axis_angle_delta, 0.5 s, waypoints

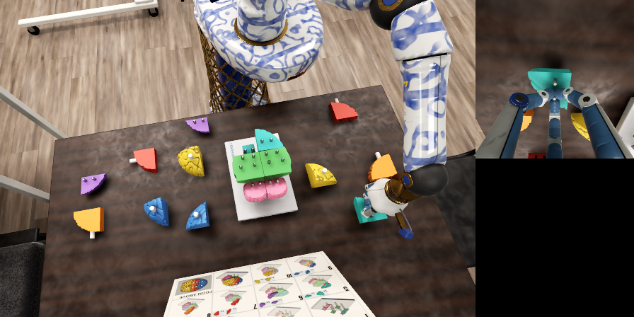R 648 46 806, 0 0 -100, -69 -72 0, 3, tips 0 -9 146, 7 4 146, -10 6 145. Base. Camera 652 -334 1566, -36 14 -92, 43 90 -3

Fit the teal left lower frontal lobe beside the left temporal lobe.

position: -7.7 -6.5 6.5; rotation: -0.01 0.00 1.00 22.0; gripper: 1.6; thumb: 0.0 1.9 -1.3; index: -2.5 -1.4 -2.0; middle: 2.5 -1.4 -1.9
base: 0.0 0.0 0.0
